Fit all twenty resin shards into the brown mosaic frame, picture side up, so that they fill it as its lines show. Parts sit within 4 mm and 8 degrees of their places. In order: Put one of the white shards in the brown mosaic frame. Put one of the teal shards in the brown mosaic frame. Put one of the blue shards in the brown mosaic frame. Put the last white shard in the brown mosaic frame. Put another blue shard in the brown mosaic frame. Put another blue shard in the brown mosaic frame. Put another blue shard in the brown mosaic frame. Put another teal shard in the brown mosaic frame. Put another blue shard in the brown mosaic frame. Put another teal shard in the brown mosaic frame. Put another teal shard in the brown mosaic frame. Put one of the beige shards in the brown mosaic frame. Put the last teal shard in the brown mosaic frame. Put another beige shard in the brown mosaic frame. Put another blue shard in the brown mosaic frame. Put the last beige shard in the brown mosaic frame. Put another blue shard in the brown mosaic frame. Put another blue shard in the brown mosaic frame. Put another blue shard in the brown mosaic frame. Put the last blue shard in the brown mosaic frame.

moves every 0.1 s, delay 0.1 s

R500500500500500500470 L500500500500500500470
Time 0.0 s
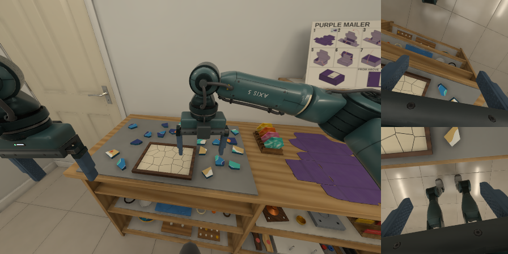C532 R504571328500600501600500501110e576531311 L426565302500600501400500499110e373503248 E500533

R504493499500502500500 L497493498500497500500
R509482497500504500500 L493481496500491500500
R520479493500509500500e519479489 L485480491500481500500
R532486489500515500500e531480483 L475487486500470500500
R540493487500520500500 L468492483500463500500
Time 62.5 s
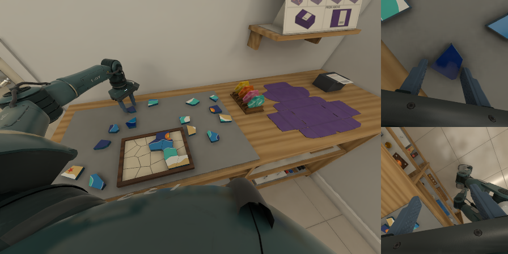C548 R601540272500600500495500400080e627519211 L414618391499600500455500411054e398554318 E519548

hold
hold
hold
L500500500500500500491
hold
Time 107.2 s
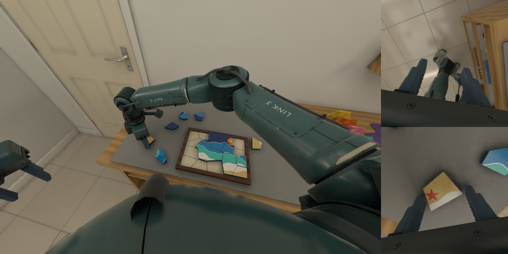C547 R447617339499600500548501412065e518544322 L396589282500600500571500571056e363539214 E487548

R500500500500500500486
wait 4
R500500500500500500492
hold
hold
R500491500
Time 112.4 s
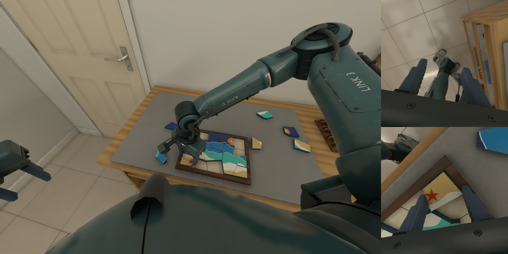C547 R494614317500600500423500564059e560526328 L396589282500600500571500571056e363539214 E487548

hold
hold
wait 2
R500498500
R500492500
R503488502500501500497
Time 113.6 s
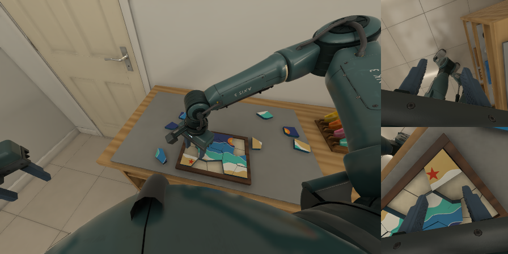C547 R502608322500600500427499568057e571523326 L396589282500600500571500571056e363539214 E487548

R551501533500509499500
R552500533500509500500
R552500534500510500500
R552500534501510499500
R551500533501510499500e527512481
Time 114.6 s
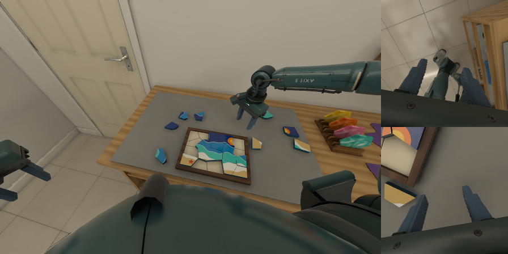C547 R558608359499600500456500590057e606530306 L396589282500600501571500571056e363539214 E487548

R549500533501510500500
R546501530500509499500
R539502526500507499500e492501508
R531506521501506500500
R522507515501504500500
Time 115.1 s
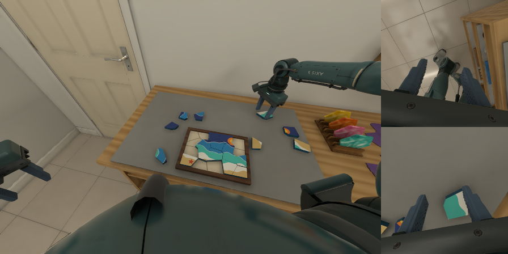C547 R586609377499600500473500596057e605533308 L396589282500600500571500571056e363539214 E487548

R515508509500502499500
R508506505500501499500
R502504502
R500501501501501500500
hold
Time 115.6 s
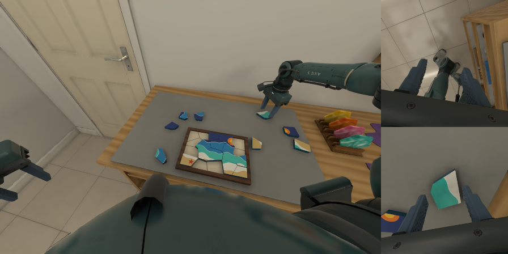C547 R591612381499600501477499597057e603535310 L396589282500600500571500571056e363539214 E487548

R500500500500500500500
hold
hold
R500505500
R500509499
R500509500
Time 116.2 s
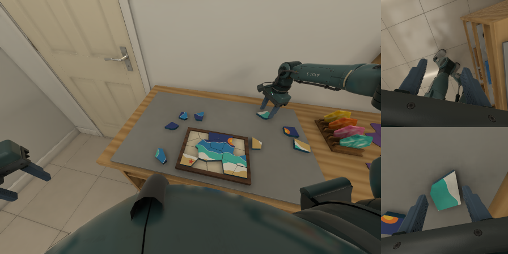C547 R591614381499600501477499597057e603536310 L396589282500600500571500571056e363539214 E487548

R500508500
R500505500
R500502500
hold
R500500500500500500486
hold
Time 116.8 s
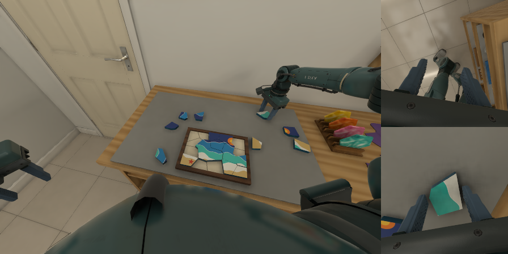C547 R591616381499600501477499597057e602537310 L396589282500600500571500571056e363539214 E487548

hold
hold
R500500500500500500491
hold
hold
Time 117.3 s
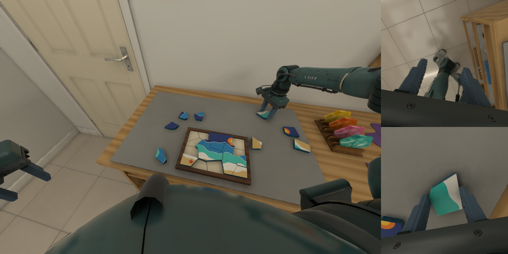C547 R591616381499600501477499597048e602537310 L396589282500600500571500571056e363539214 E487548

R500492500
R499483499500499500500
R493481496500495500500
R486483493500490500500
R474488486500480500500
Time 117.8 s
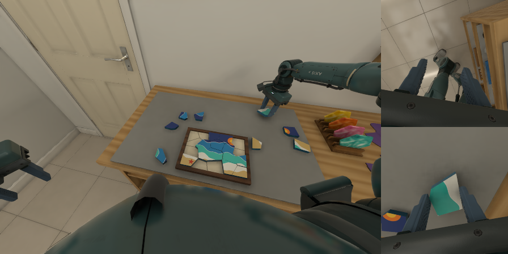C547 R588609379499600501469499595048e604534308 L396589282500600500571500571056e363539214 E487548

R462494478500470500500
R451497472499463500500
R445499469499458500500e499493500
R443500468499456501500
R443500467499456501500
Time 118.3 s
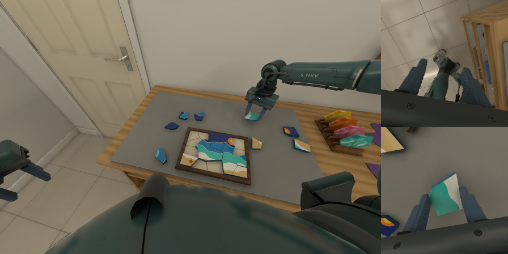C547 R565607366500600501419500558048e606531306 L396589282500600500571500571056e363539214 E487548

R443500467499456500500
R443500468500456500500e481494516
R442500468500456501500
R443500467499456501500
R443500467499457501500
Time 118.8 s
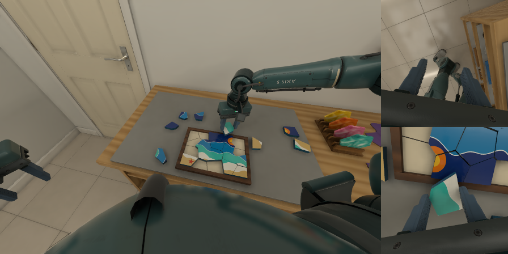C547 R533607347500600501403500477048e598529313 L396589282500600500571500571056e363539214 E487548

R444500468500457501500e461496522
R447499470500459501500e459495520
R452500473500463501500
R461502478500470501500
R470503483500477500500
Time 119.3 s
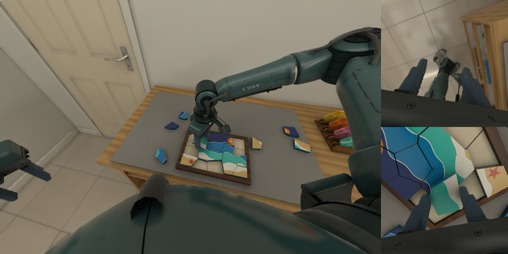C547 R503608330500600501451501413048e574528326 L396589282500600500571500571056e363539214 E487548

R479503488500484500500
R488503493500491501500
R495502498500496501500
R499502500
R500501500
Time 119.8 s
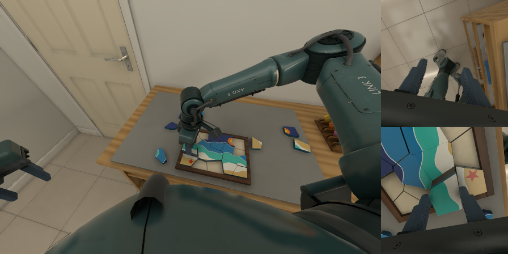C547 R496609326499600501466501406048e567529327 L396589282500600500571500571056e363539214 E487548

hold
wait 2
R500501500
R500502500
R500504500
R500505500
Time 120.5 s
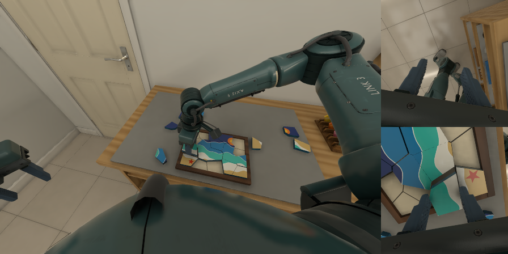C547 R497610326499600501466501406048e567529327 L396589282500600500571500571056e363539214 E487548

R502504497
R505503496
R504503497
R502503499
R500503501
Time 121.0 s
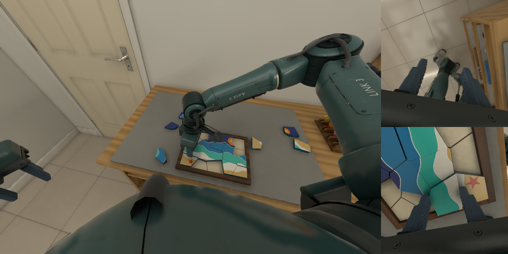C547 R498612325499600501466501406048e568530327 L396589282500600500571500571056e363539214 E487548

hold
hold
hold
R500500500500500500510
R500500501500500500504
hold
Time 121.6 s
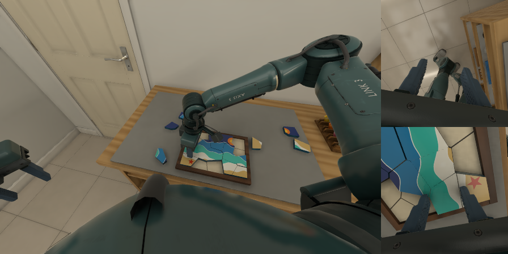C547 R498613325499600501466501406054e568531327 L396589282500600500571500571056e363539214 E487548

R500500500
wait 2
R500497500
R500492500
R503490500500499500513
R510492501500496500500
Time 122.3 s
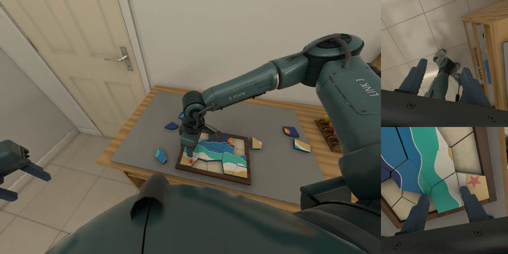C547 R498611325499600501466501406052e568530327 L396589282500600500571500571056e363539214 E487548

R521495502500492500500
R535497502500487499500e531494489
R547499503500483499500e544495482
R556500504500480500500e552500474
R560500504500478500500
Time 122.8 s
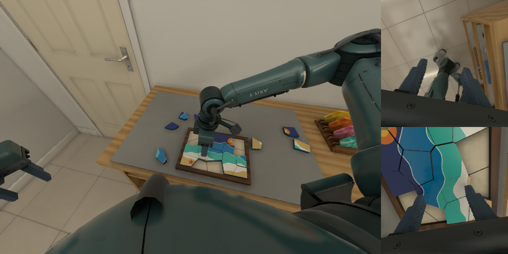C547 R516608327500600501489501401065e590528319 L396589282500600500571500571056e363539214 E487548

R561499504500477500500
R561500503499477499500
R561500504500478499500
R561500504500477499500
R562500504500477499500
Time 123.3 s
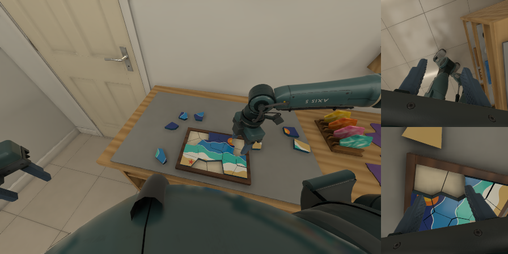C547 R546608329499600501527501404065e613532299 L396589282500600500571500571056e363539214 E487548

R562500504500477499500
R561500504500477499500
R561500505500477499500
R561500505500478499500
R559500504500478499500
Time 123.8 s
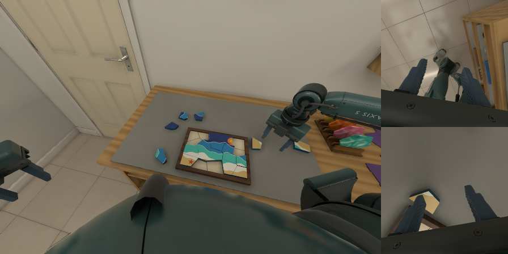C547 R584608331499600501568502427065e627542268 L396589282500600500571500571056e363539214 E487548

R555500504500479500500e503510477
R547502504500482500500e502507484
R537506503500486499500e501503491
R527508502500490499500e500502497
R517507501500493499500
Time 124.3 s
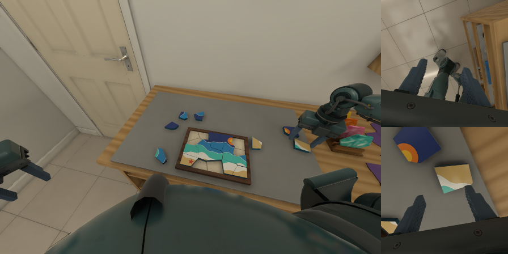C547 R609610333499600501588502453065e628545260 L396589282500600500571500571056e363539214 E487548

R509505501
R504504500500499500500
R501502501
hold
hold
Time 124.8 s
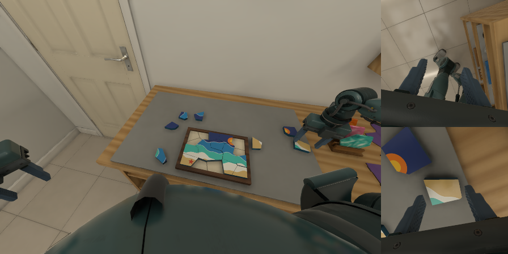C547 R613612333499600501590502457065e628545260 L396589282500600500571500571056e363539214 E487548

hold
R499504500
R499509500
R500510500
R500508500
